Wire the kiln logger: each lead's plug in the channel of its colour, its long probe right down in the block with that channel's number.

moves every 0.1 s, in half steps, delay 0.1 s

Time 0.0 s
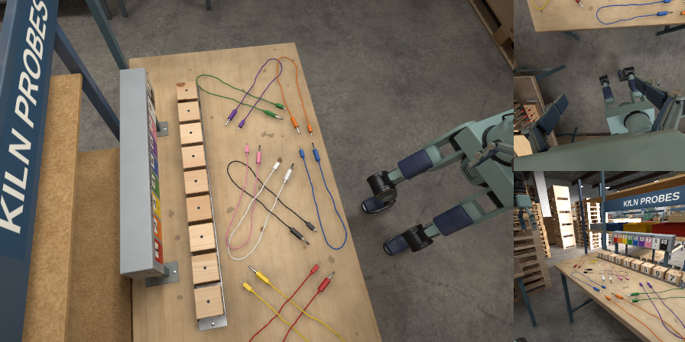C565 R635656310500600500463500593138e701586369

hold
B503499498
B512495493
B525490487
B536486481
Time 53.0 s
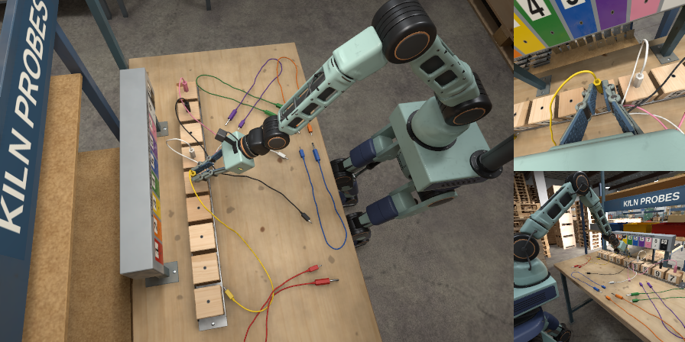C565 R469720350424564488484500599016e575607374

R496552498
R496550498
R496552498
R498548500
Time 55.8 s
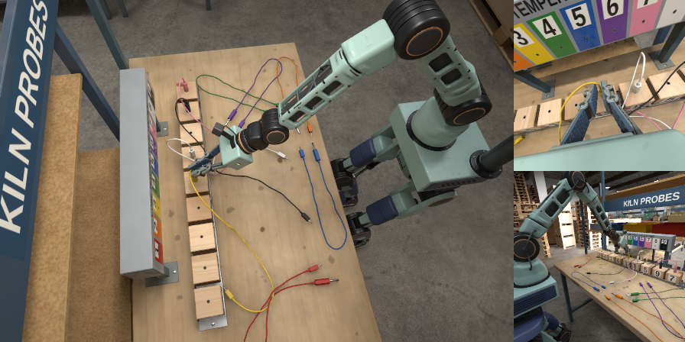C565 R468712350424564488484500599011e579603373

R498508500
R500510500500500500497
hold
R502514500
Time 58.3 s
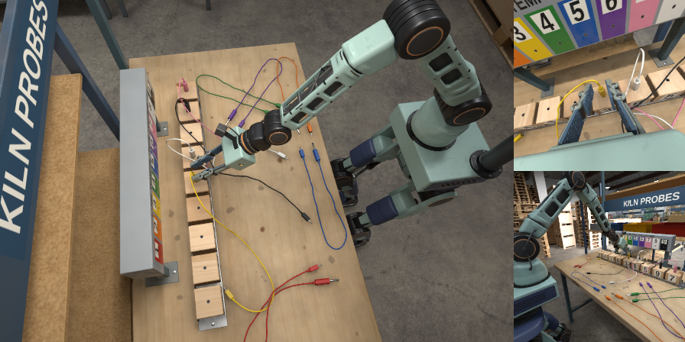C565 R470714350424564488484500599030e579603373

R500494500
hold
R504498500
R508500500
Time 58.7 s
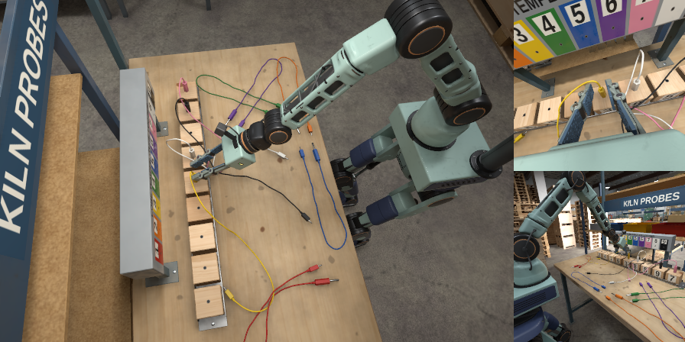C565 R470713350424564488484500599030e579603373

R522500503
R534504505
R532520505
R518538503
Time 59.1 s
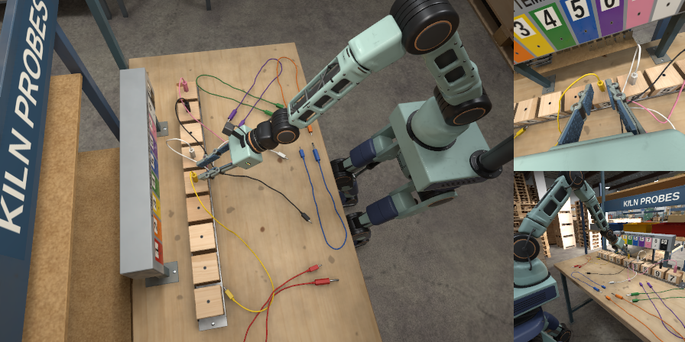C565 R475713351424564488484500599030e581601373

R502548502
R490546498
R478530495
R470512495
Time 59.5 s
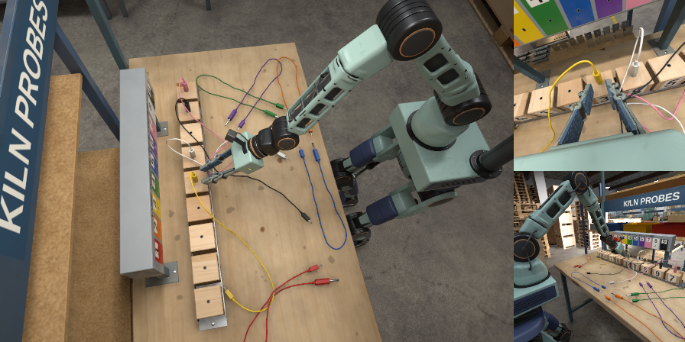C565 R475723351424564488484500599030e577605374

R472502497
R478500497
R488500497
hold
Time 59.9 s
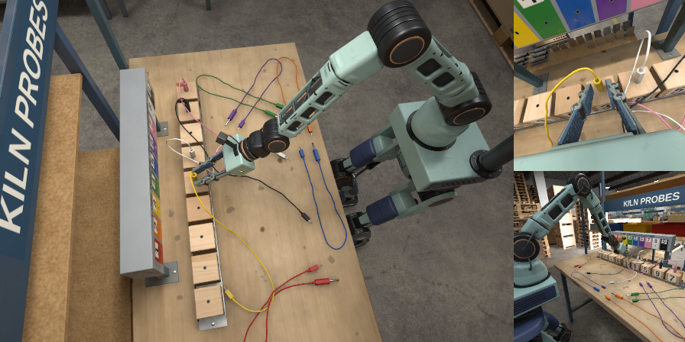C565 R469724350424564488484500599030e574609373

hold
hold
R500500500500500500470
hold
hold
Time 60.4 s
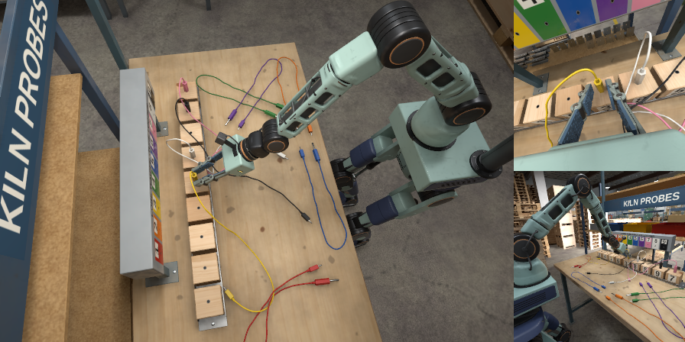C565 R469724350424564488484500599029e574609373

hold
R500500500
hold
hold
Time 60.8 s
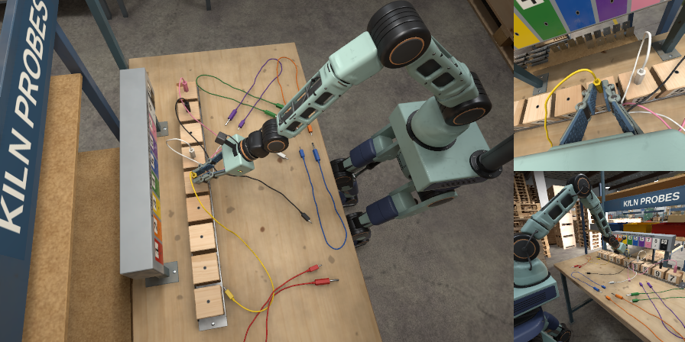C565 R469724350424564488484500599016e574609373

hold
R498508500
R498518500e488514509
R496528498
R496538498
R494540498
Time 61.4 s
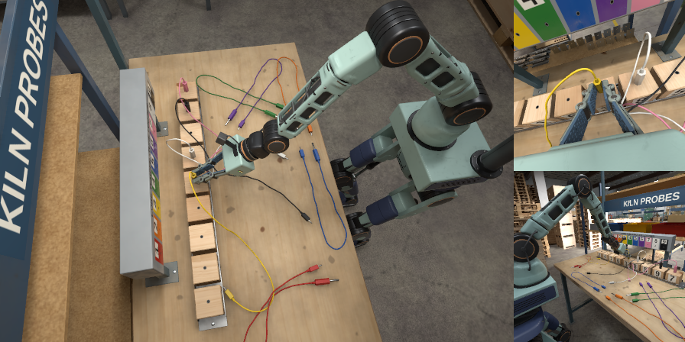C565 R469724350423563488484500599016e573610374

R494542498
hold
hold
hold
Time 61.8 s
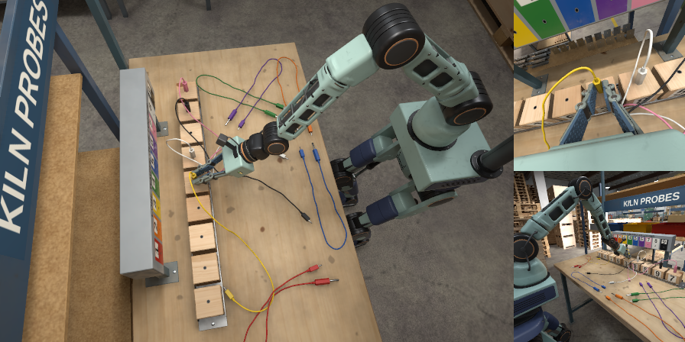C565 R468725350422562488484500599016e571612374

R502512500
R506498500
R506494500
hold
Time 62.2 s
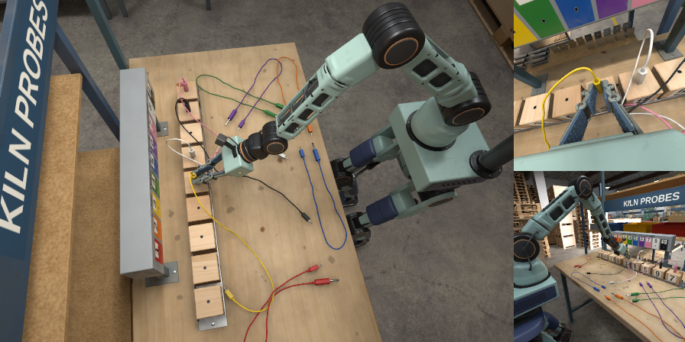C565 R468725350424564488484500599016e572610374

hold
R504496500
R502498500500500500507
R500498500
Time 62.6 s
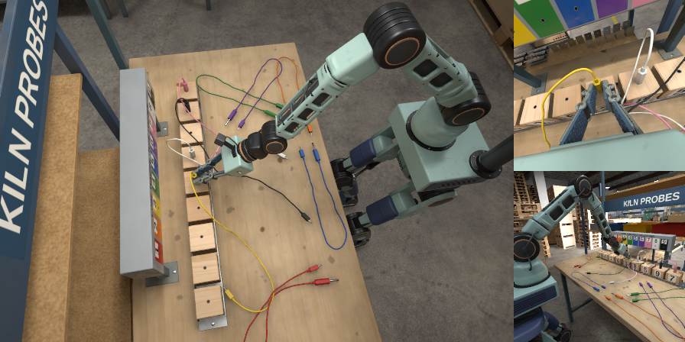C565 R469725350424564488484500599016e572610374

R500498500500500500510
R502498500500500500508
R504498502500500500504
R504496502
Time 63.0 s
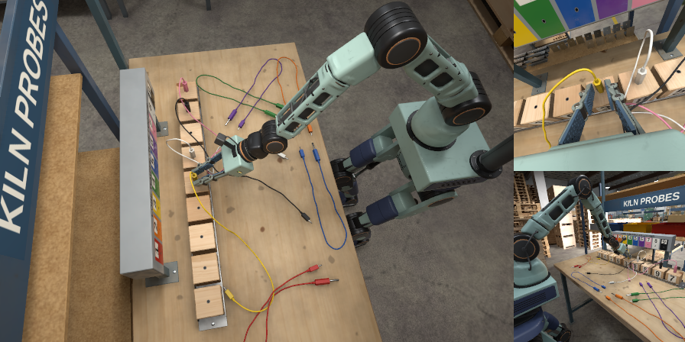C565 R469725350424564488484500599025e573610373

R504494500
R502496500
R500498500
hold
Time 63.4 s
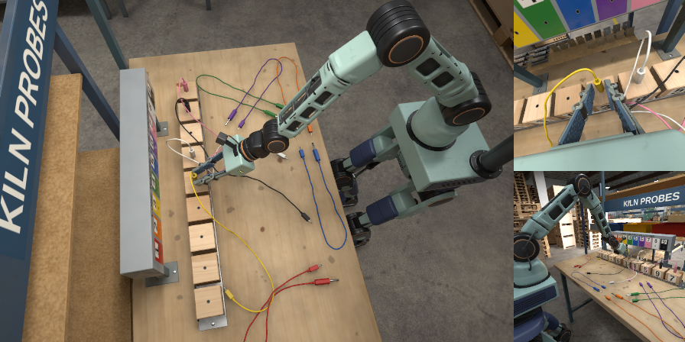C565 R470724350424564488484500599026e573609374

hold
hold
hold
R500500500500500500474
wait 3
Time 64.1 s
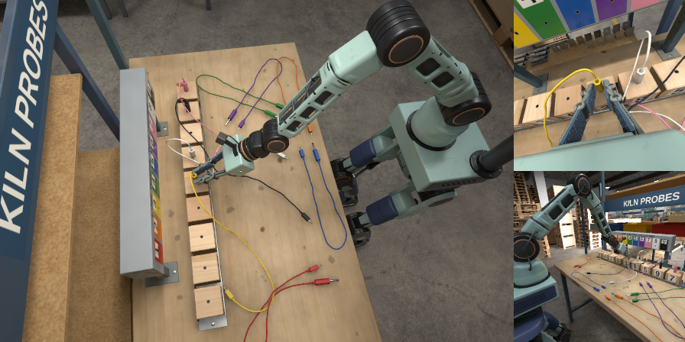C565 R469724350424564488484500599017e573609374

hold
hold
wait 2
R498514500
R496528500
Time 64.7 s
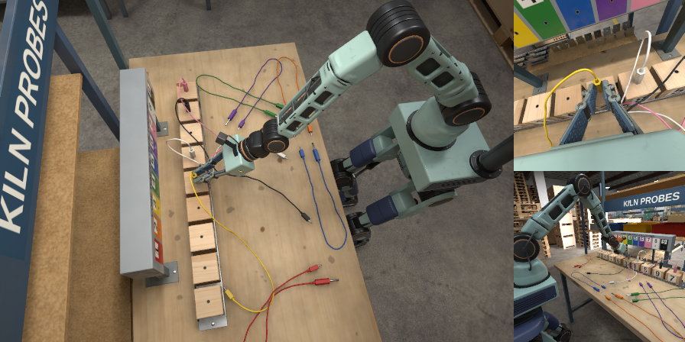C565 R469724350424564488484500599016e573609374

R496534500
R494538500
R494538500
hold
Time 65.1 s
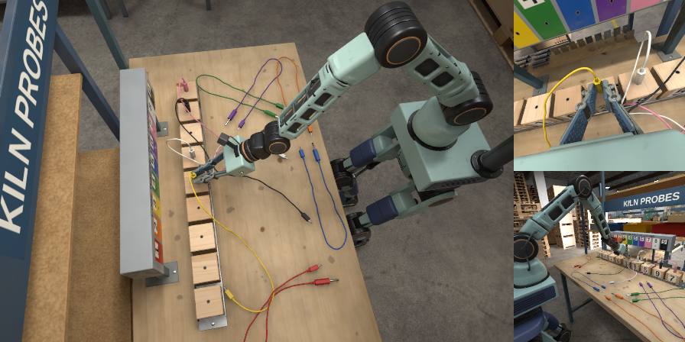C565 R469725350422562488484500599017e572611374

hold
R498530500
R498528500
R502512500
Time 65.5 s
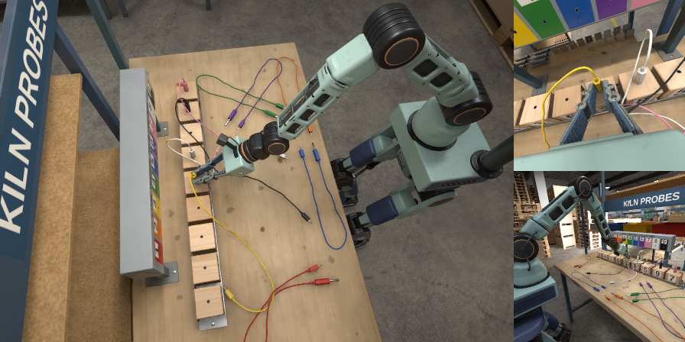C565 R469725350422562488484500599016e571611374

R506498502
R506494502
hold
hold
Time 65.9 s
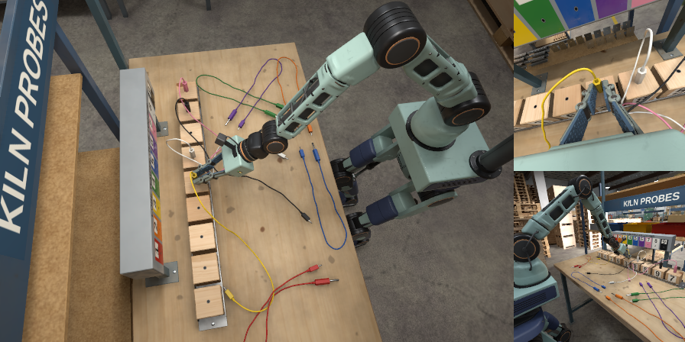C565 R469725350424564488484500599016e573610374

R504496500
R502498500500500500507
hold
R500498500500500500510
R500492500
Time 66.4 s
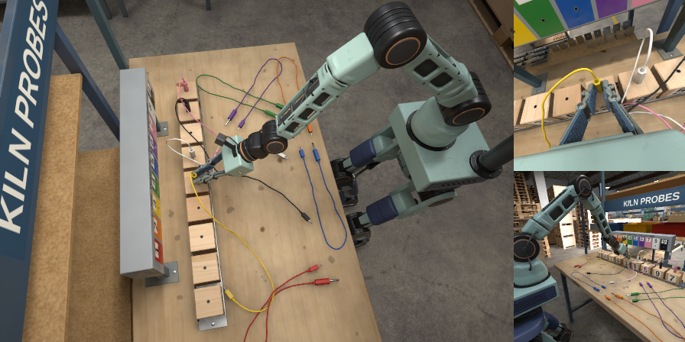C565 R469725350424564488484500599018e573610374

R500484500
R500470500
R500458500500500500497
R500458500
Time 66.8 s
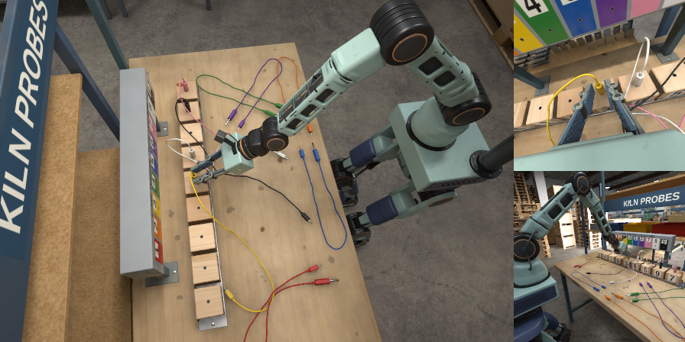C565 R469720350424564488484500599026e575608373

R498468500500500500489
R496484500
R494494500500500500492
R494506500
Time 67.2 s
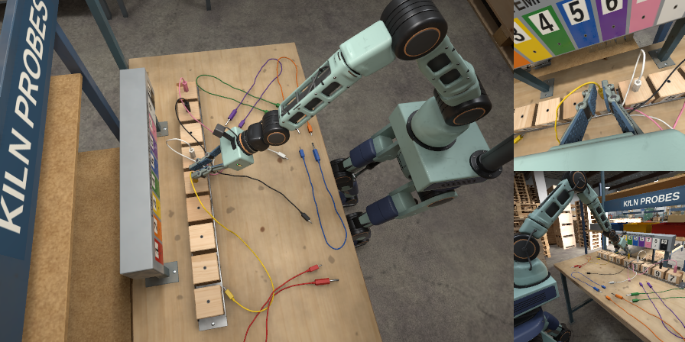C565 R468714350424564488484500599013e578604373

R496510500500500500497
R500510500
R500506500
R500510500
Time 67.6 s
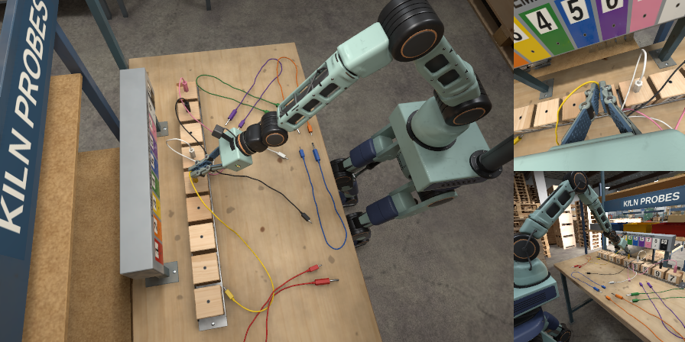C565 R468715350424564488484500599005e577605373

R500516500500500498497
R498524500
R498534500
R498542500
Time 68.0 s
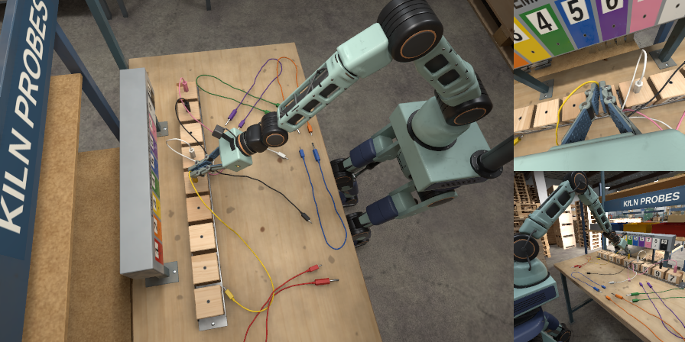C565 R467715350423563488484500599004e576606373

R498548500
R498544500
R498540500502500492505
R500522500
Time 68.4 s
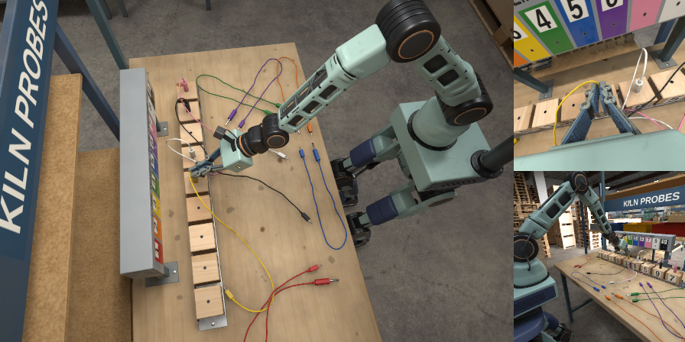C565 R467716350422562488484500599004e576607374

R500504500500500496520
R502498500500500496500
R506492500500500498514
R508484498
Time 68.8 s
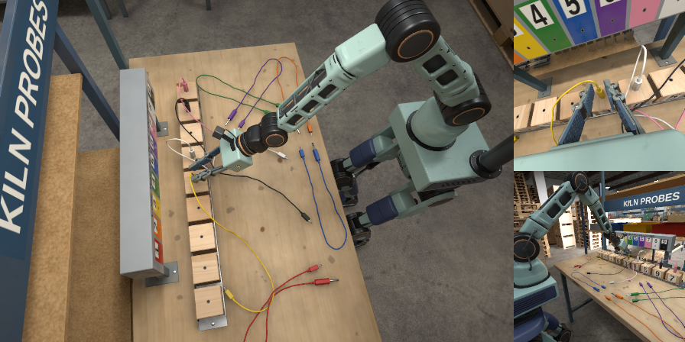C565 R468717350424564488484500599030e576606374

R510480502
R506486502
hold
hold
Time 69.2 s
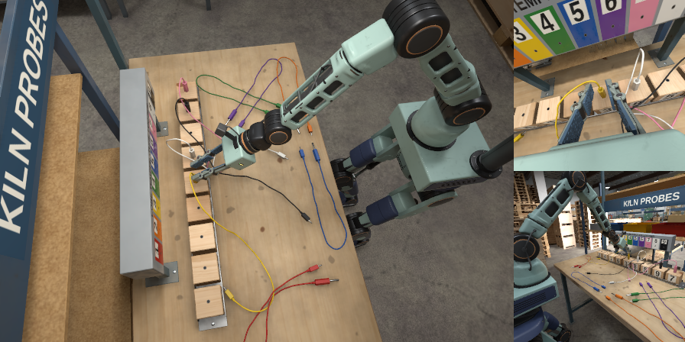C565 R470714350424564488484500599030e579603374

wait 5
R502498500
R512492501
R524484503
R538468506
